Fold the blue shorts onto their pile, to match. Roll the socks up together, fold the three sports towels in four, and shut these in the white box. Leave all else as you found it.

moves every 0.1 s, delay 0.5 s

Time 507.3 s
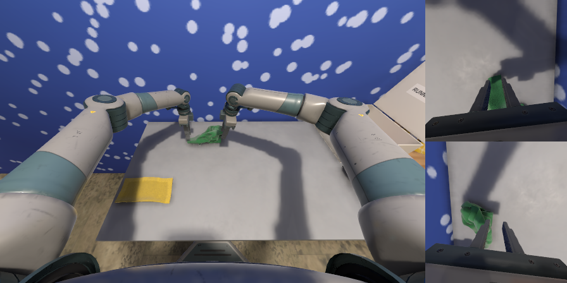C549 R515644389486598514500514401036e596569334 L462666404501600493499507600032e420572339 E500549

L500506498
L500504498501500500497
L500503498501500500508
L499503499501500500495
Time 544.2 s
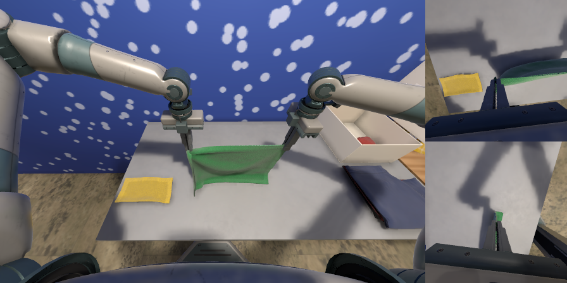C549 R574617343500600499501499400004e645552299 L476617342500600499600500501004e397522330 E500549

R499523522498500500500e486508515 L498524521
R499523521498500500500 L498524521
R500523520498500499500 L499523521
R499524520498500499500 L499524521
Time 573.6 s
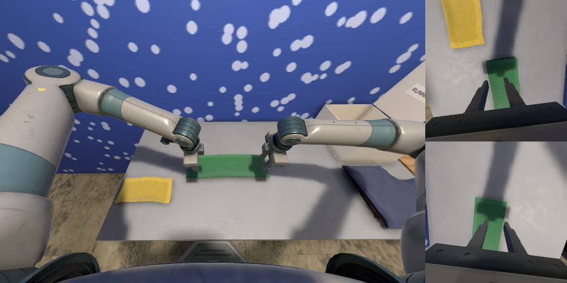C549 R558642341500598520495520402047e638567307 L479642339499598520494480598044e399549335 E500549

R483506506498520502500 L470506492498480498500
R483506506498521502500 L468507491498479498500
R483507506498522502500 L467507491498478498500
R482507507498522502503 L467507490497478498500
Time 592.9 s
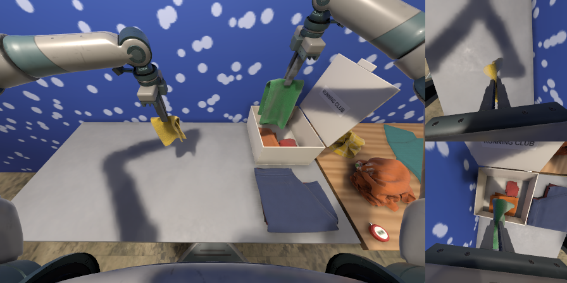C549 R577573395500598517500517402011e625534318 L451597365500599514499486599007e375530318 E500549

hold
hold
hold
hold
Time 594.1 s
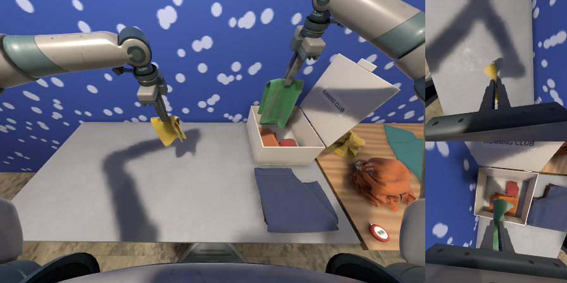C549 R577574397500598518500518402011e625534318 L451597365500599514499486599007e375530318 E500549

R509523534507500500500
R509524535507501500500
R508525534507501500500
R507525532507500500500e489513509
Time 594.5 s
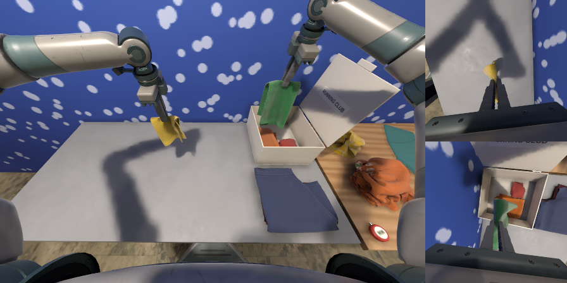C549 R580580405500598522500522402011e623538320 L451597365500599514499486599007e375530318 E500549

R506524528506500500500
R505523525506500500500
R503522521506500500500
R502522518505500500500
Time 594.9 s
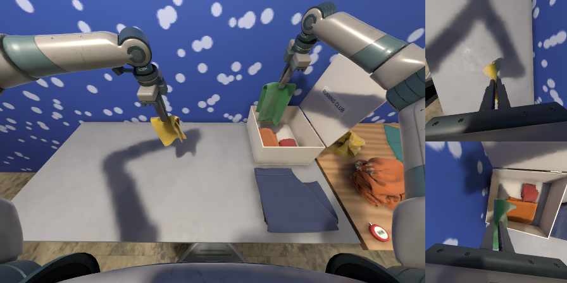C549 R583590420499595530500530405011e620543323 L451597365500599514499486599007e375530318 E500549

R501521516505500499500
R500522514505501500500
R500521511505500500500
R500520507
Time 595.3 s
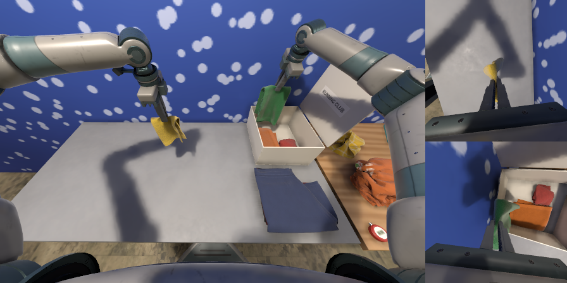C549 R585599428499594535500535406011e617548326 L451597365500599514499486599007e375531318 E500549

R501517499
R500516492500500500500
R500515483499501500500
R499514477
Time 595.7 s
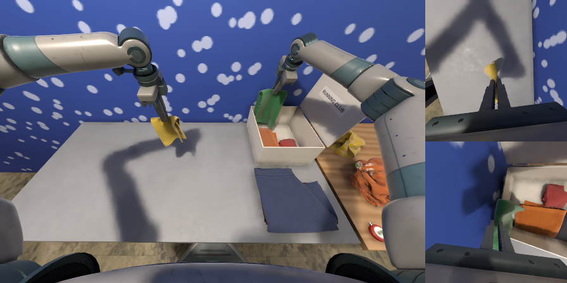C549 R585607434500591540500540409011e615553327 L451597365500599514499486599007e375531318 E500549

R499515473498500500500e514506491
R499516472e514507491
R499518472497500500500e512507491
R499521472497500500500e512509490
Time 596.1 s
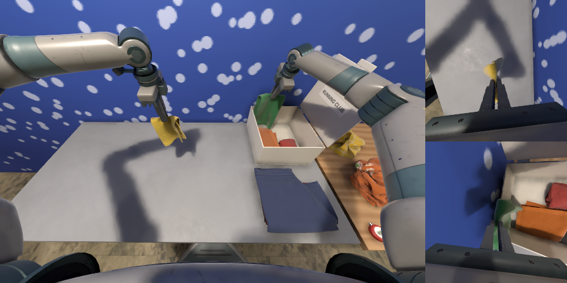C549 R585614433500591541500541409011e617557325 L451597365500599514499486599007e375531318 E500549

R499523471497500500500
R498525470497500501500
R498525470497500501500
R499524472497500500500
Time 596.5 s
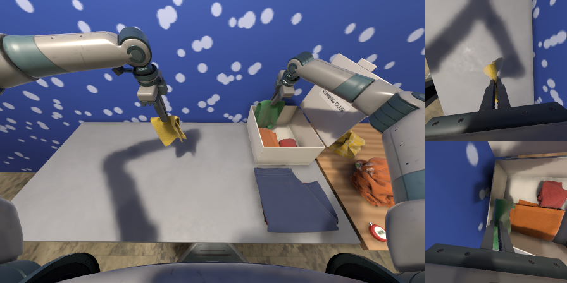C549 R585620423500592539500539408011e624559321 L451597365500599514499486599007e375530318 E500549

R499523473497500500500
R499520475497500500500
R499519476
R499518478498500500500
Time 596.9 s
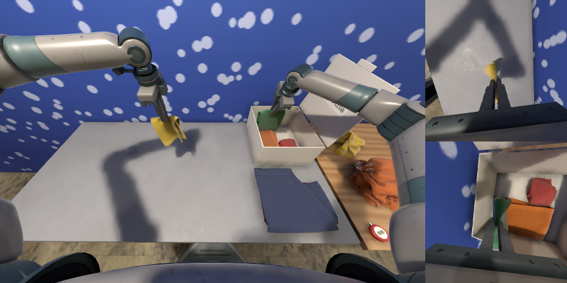C549 R585629413500593536500536407011e629563316 L451597365500599514499486599007e375531318 E500549

R499518478498500500500
R499517479498500500500
R499516479498500500500
R499516478498500500500
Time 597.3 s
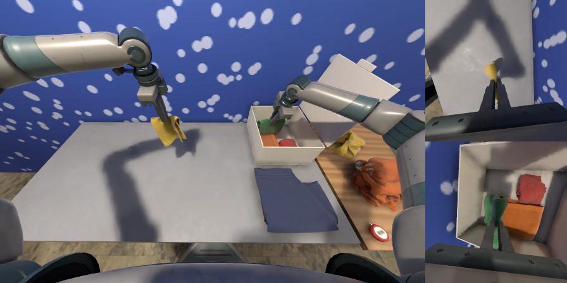C549 R584637404500594533500533406011e633566312 L451597365500599514499486599007e375531318 E500549

R499515478498500500500
R499514478498500500500e505503494
R499514476498500500500
R499514475498500500500
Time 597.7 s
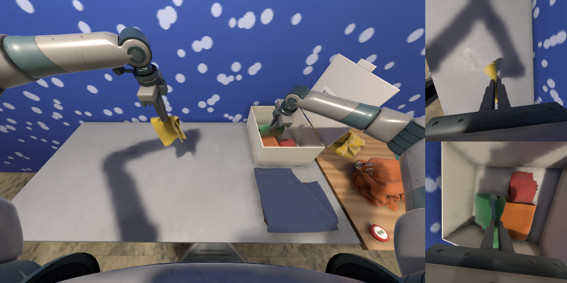C549 R584644397500595531500531405011e636569309 L451597365500599514499486599007e375531318 E500549

R499513473497500501500
R499513473
R499511476498500500500
R499509480498500500500
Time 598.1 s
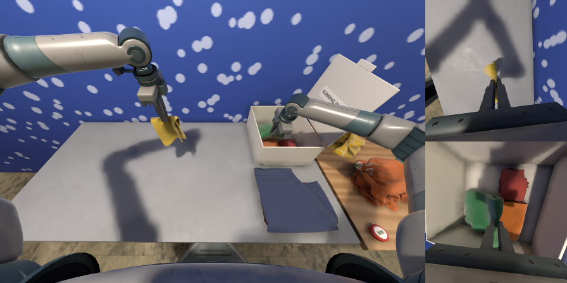C549 R584649389500596529500529404011e638571306 L451597365500599514499486599007e375531318 E500549

R499505487
hold
hold
hold
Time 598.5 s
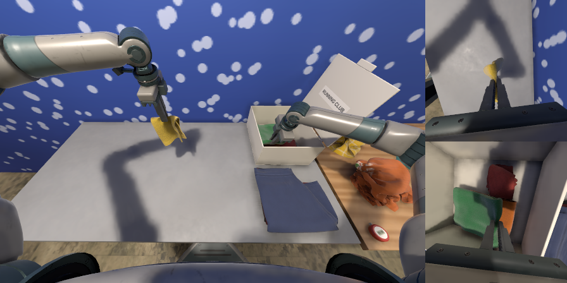C549 R584654380500596527500527404011e642573301 L451597366500599514499486599007e375531318 E500549

hold
hold
R500498498499500500500
R499498498497500500511
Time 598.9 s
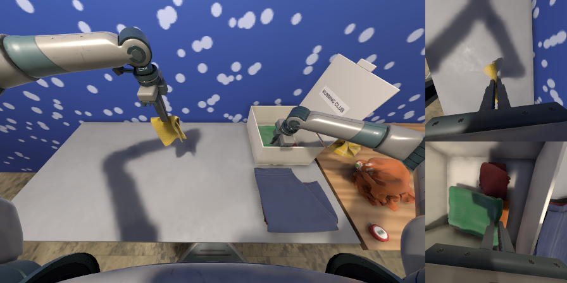C549 R584656377499597525500525403011e642573300 L451597366500599514499486599007e375531318 E500549

R499498497496500500500
R499498497495500500519
R500498497495500499500
R500498497495500499511
R500499497495500500500
R500499497495500500500
R499496496495500500500
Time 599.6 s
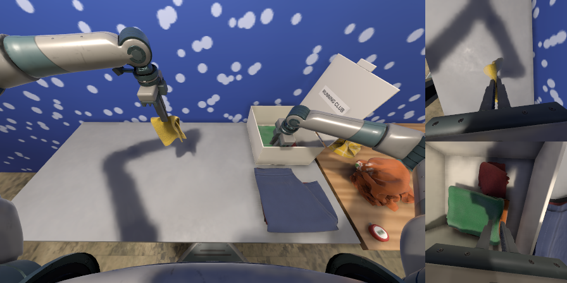C549 R584656377499598522500522402032e641573302 L451597366500599514499486599007e375531318 E500549

R499493495495500500500
R499490494495500500500
R500487494495500500500
R500484494496500500500
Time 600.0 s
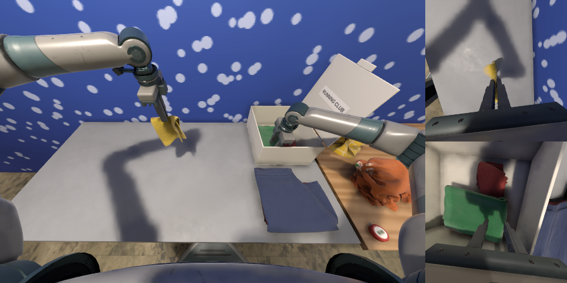C549 R584656376500599516500516401044e640572304 L451597366500599514499486599007e375531318 E500549

R500482495496500500500
R499480499497500500500
R498476504497500500500
R496472511e490485514
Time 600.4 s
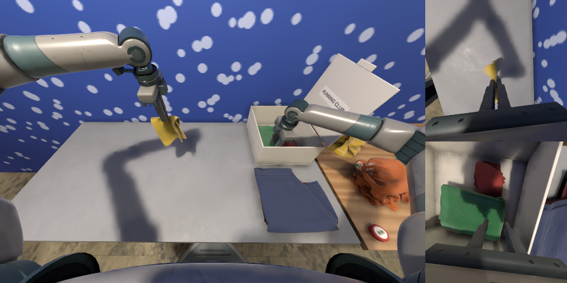C549 R584654375500600509500509400044e639571305 L451597366500599514499486599007e375530318 E500549

R495468515498500500500e486484518
R493466519498500500500
R492464521498500500500
R493465522
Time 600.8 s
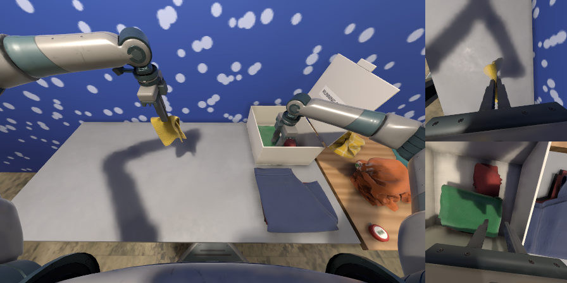C549 R584647374499600505500505400044e638568306 L451597366500599514499486599007e375531318 E500549

R493467522499500499500
R494472519499500499500
R495477515
R497486508
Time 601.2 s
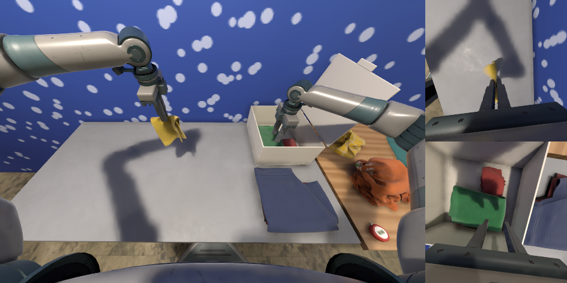C549 R582636380499600502500502400044e634562312 L451596366500599514499486599007e375530318 E500549

R499493503500500500500
hold
hold
hold
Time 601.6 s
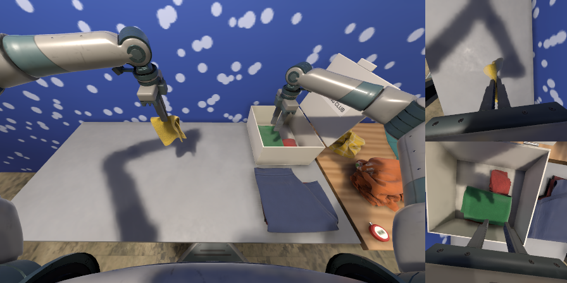C549 R579625388500600500500500400044e628558318 L451596365500599514499486599007e375530318 E500549

hold
R497497490 L499499503501499500500
R495494480 L499499508501497500500
R493491471 L499499512502495500500
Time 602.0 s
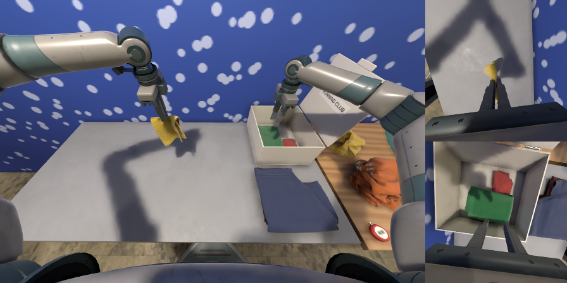C549 R579622389500600500500500400044e627557318 L451596365500599514499486599007e375530318 E500549

R492489466e513495489 L499499515502494501500
R490488461e514493488 L498499517503493501500
R489487457 L498499519503493501500e509500507
R488487454 L497499520504492500500e510499507
R488485453 L498497522504492500500
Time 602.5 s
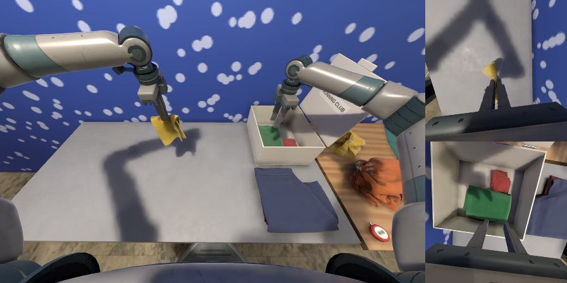C549 R578621384500600500500500400044e630557316 L451596368499599515496485599007e375530319 E500549

R488486452 L498499521504491500500
R488486453 L498499522504491501500
R488486455 L498499521503492501500
R488487456 L498499520503492501500
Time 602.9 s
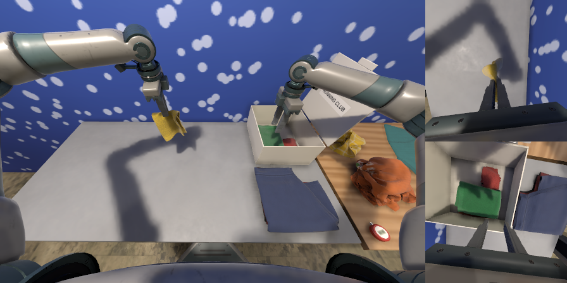C549 R573617368500600501500501400044e636554311 L450596376497598518486481597007e378530321 E500549

R489488459 L498499518503493500500
R490488463 L497499516503493500500
R491490469 L498499513503494500500
R493492475 L498499511
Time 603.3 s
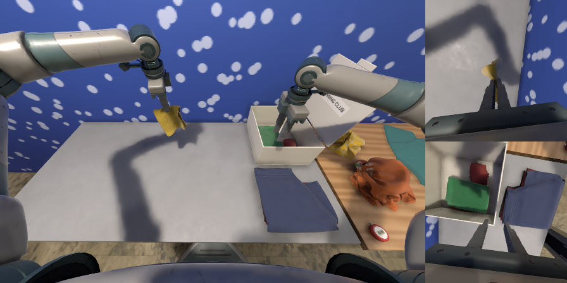C549 R570612353500600501500501400044e640552306 L450597383494598521477478595007e381530323 E500549

R496495484 L499499506502497500500
hold
hold
R499499498
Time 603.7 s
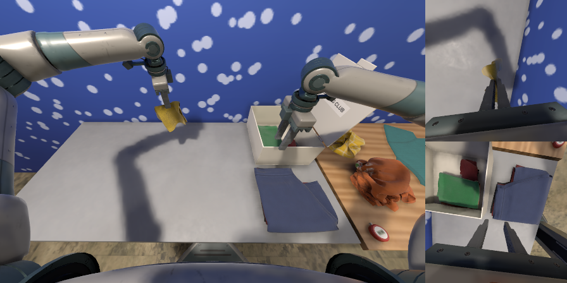C549 R566609340500600501500501400044e642550303 L449596390492597523469475592007e384531325 E500549

hold
hold
hold
hold
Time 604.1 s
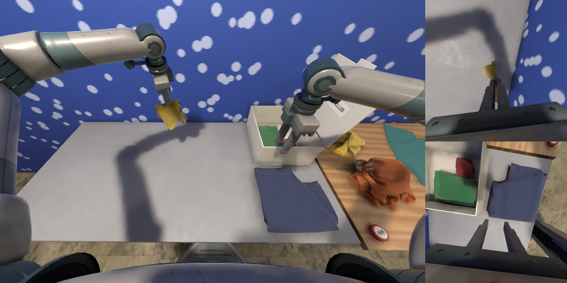C549 R565608336500600500500500400044e643550303 L449596392491597525467474591007e385531326 E500549

B501494496
B503484488
B505471480
B507460473
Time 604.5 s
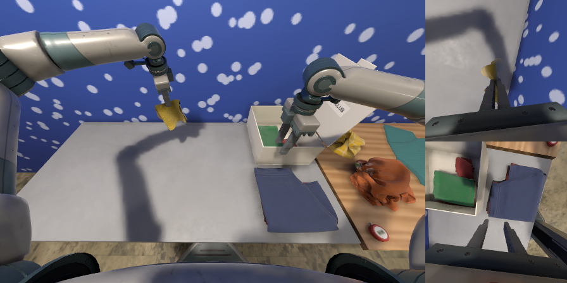C549 R565608336500600500500500400044e643550303 L449596392491597525467474591007e385531325 E500549

B508450466
B508443461
B509438458
B509436456
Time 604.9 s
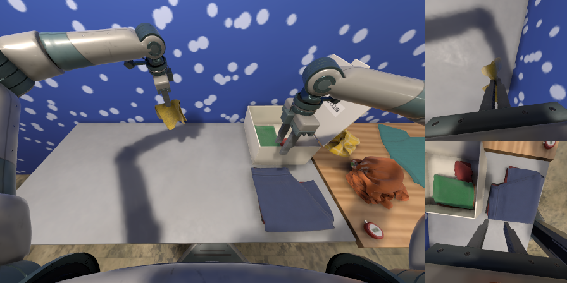C549 R566607336501600500500500400044e642550304 L450597392492597525467474591007e384531324 E500549

B509436455
B509439457
B509443460
B508449465
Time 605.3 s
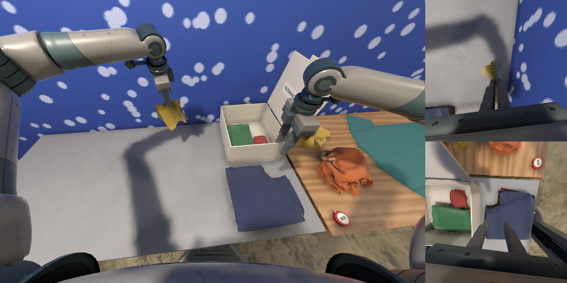C549 R565608336500600500500500400044e638550304 L449596391491597525467474591007e380531323 E500549

B506458471
B505469478
B503481485
B501492494
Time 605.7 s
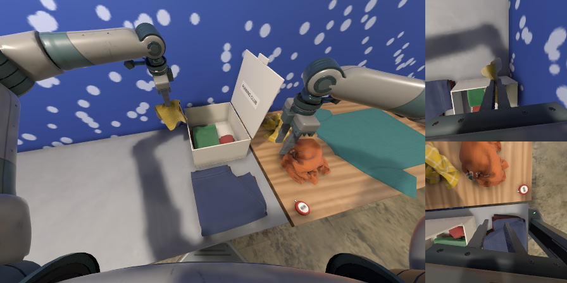C549 R565608336499600500500500400044e642550303 L449596391491597525467474591007e384531325 E500549

hold
hold
L500499499500501500500
hold
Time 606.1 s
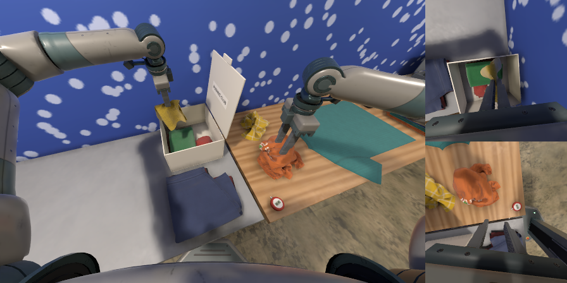C549 R564608336499600500500500400044e640550303 L448596391491596525467474591007e382531325 E500549

hold
hold
hold
L498499499500500500500
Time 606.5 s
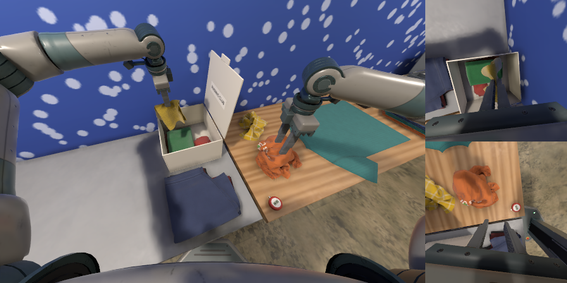C549 R565607336500600500500500400044e643550303 L449597392491597525467474591007e386531325 E500549

L499499499
hold
hold
hold
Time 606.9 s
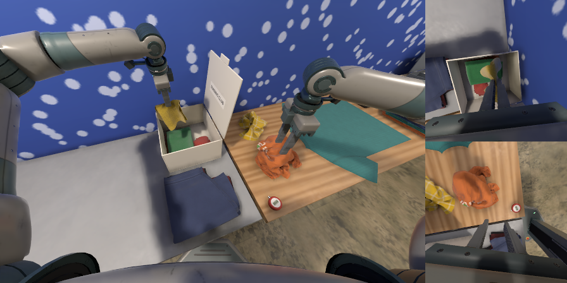C549 R565608336500600500500500400044e642550303 L449596392491597525467474591007e385531325 E500549

hold
hold
hold
hold
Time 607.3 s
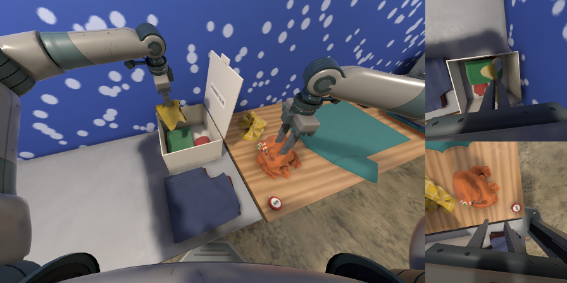C549 R565608336500600500500500400044e643550303 L449596392491597524467474591007e385531326 E500549

L498505506502500501500
L495512513504500501500
L493519521506501502500
L492522526508501503500
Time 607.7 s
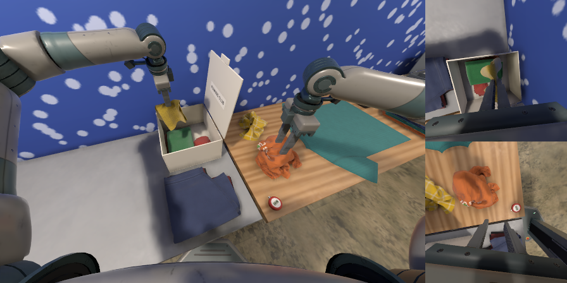C549 R565608336500600500500500400044e643550303 L449596392491597524467474591007e385531326 E500549

L492525529509501503500
L492527530510500503500
L492527529510500503500
L492527528510501504500e508517507
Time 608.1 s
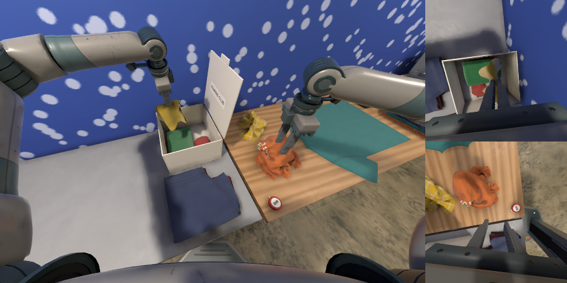C549 R565608336500600500500500400044e642550303 L447600396490595528467470590007e385533326 E500549

L492525525509501503500e507516506
L493523521508501503500e506516505
L494522517507500502500e506517505
L496520514507500502500e505516504
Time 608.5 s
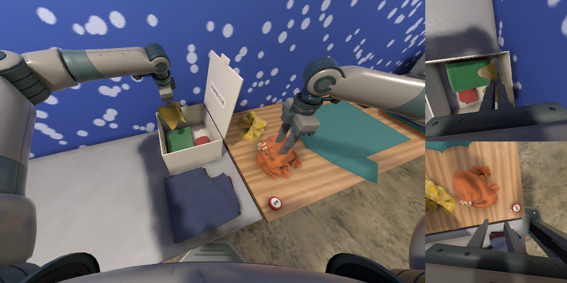C549 R565608336500600500500500400044e643550303 L445610407486591538469460586007e387539328 E500549

L496518512507500502500e504514503
L496518509506500502500e504515503
L497517507505500502500e505513503
L498516504
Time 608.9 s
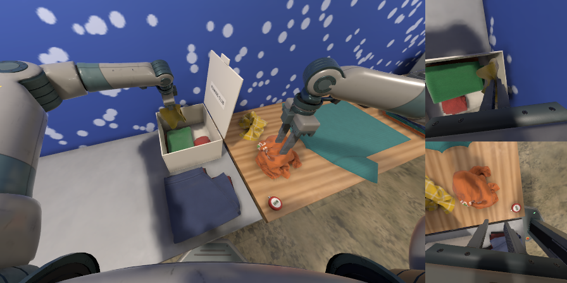C549 R565608336500600500500500400044e643550303 L442619415483587547471451582006e389545330 E500549

L500514499
L502512493502500500500
L504511485
L505511480
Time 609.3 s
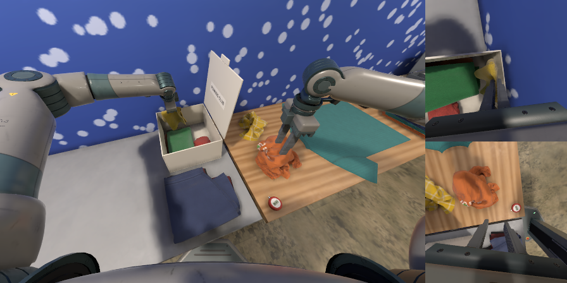C549 R565608336500600500500500400044e643550303 L441627420481583552473444578006e390550331 E500549

L507510478
L508510478
L508511478
L507512479499500500500
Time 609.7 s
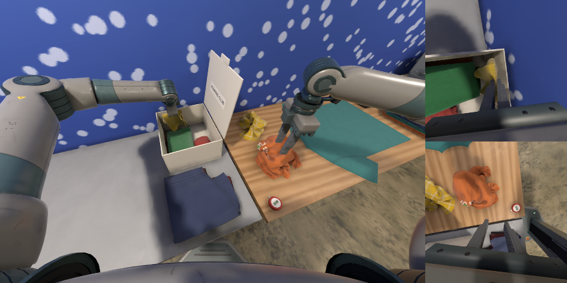C549 R565608336500600500500500400044e643550303 L442632418481582554473443577006e390553331 E500549

L506512479e502504501
L506512479499500500500
L506512479499500499500
L507512479498500499500
